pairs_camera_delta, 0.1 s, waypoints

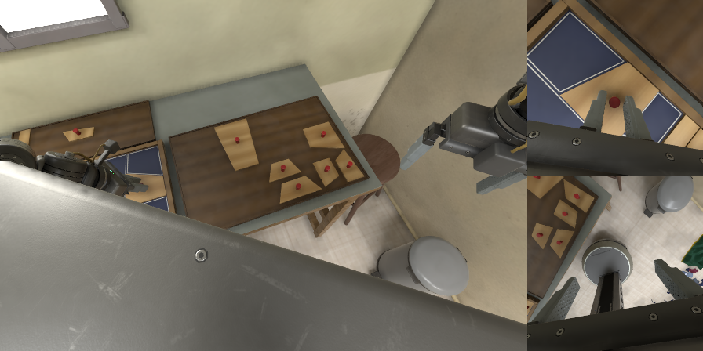R 295 -3 385, 0 46 89, 93 33 -17, 110. L -359 26 686, 27 15 95, 75 59 -30, 26. Base. Camera 667, 0 -46 -89

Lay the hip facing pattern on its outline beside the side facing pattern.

R: position x=+0 y=+0 z=+0 rotation rx=-0.3 ry=-0.2 rz=-0.7 | L: position x=+18 y=-16 z=-18 rotation rx=-0.1 ry=-0.7 rz=-0.7 | base forward=+0 left=+0 turn_left=+0.0
